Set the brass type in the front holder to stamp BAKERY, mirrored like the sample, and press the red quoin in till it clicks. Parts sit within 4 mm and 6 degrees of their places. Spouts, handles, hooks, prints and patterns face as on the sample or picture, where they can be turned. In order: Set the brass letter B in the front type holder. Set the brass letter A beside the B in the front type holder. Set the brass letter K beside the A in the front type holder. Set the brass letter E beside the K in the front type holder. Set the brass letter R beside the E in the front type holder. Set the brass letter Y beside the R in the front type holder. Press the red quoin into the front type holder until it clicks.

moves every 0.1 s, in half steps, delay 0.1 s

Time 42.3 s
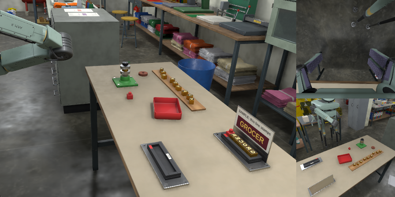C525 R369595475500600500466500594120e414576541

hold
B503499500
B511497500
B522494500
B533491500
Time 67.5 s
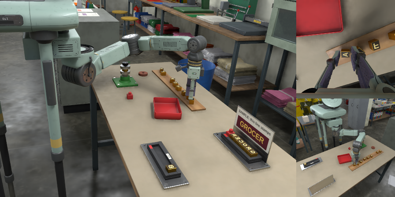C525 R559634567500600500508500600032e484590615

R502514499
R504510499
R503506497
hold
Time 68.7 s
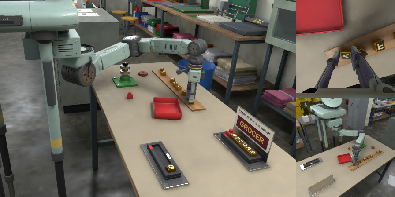C525 R560638566500600500508500600032e485591615

hold
hold
R500498500
R500486500
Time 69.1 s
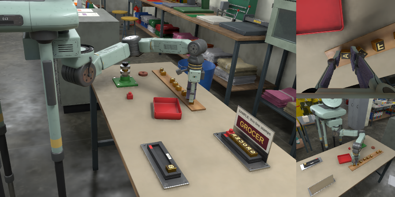C525 R560638566500600500508500600028e485591615

R499472498
R497456488502496499500
R492450473502492499500e502452487
R482460438500478500500e507440479
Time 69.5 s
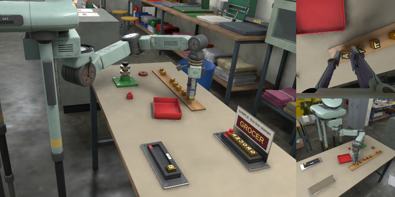C525 R559630563500600500505500600028e485585613

R473474408500464500500e518450470
R468490390500456500500e527468465
R469498384498454501500e534476459
R467498385498452501500e541488455
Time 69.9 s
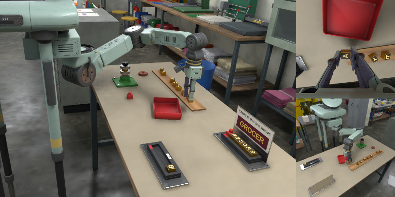C525 R554626544501600501478499598028e489578608

R466498383498450501500e545488447
R467500378498450501500e545484441
R468500382500452500500e541476434
R466500383500452500500
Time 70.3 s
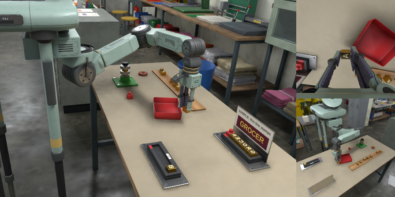C525 R546626518500600501444499583028e498574596

R466498383498450501500e541486426
R468498382498450499500e544502421
R466500381499450498500e546514414
R466500381500450500500e537502406
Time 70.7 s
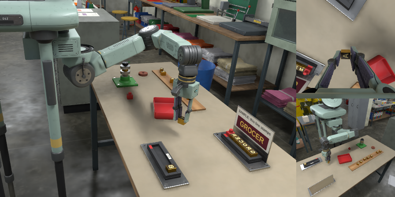C525 R539626492500600501418500557028e508571579

R468498382498450501500e526488403
R469498384498452499500e526506401
R466498381498450499500e524516395
R468500390500450500500
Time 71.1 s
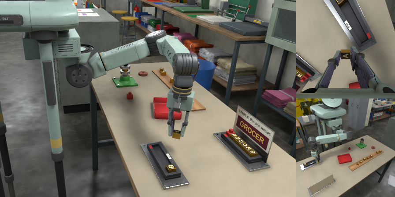C525 R531626463500600500402500519028e516572552

R471500398500450500500
R476502411498450499500
R481504426498452499500
R486508446498460501500
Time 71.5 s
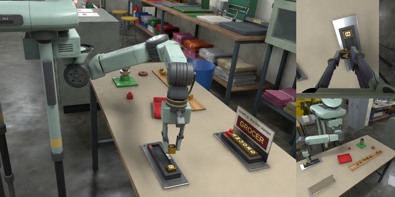C525 R525627443500600500402500482028e515571533

R490512465500470500500
R496514485499484498500
R499510496499494498500
hold
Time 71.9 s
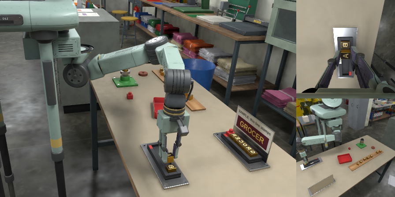C525 R524629438500600500405500469028e515571528

hold
R500500500
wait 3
R502506501
R502514501
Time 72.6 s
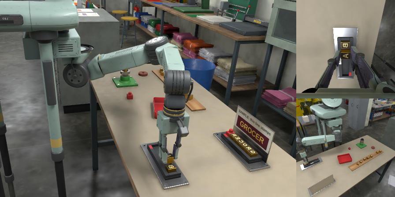C525 R524630438500600500405500468028e515571528

R502518499501498502500
R500514500
R498510501
R498508501
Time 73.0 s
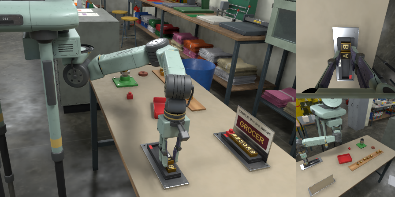C525 R524634438499600500405500467028e516573528

R499510498
R501510496
R501512498
R501514498
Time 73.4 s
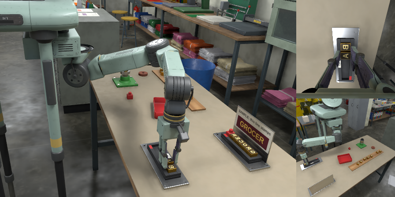C525 R524634438499600500405499467028e516574528

R501516498
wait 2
R501508498500500500500
R502500499
R502488499
R500476500
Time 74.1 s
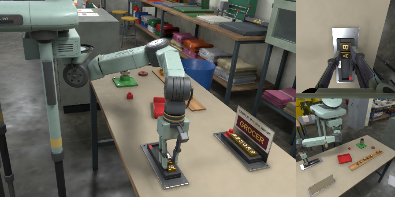C525 R524634438500600500405500468028e516573528

R498474501
R501480502
R501488502
hold
